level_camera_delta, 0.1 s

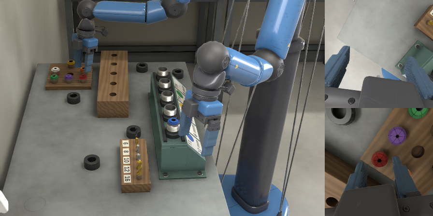R -277 861 1606, -11 98 -14, -77 0 64, 45. L 109 705 941, -12 98 -14, -50 6 86, 94. Base. Camera 947, 2 54 84, 100 -4 0

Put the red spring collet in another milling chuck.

R500516500500500500500 L500500500 B500500500
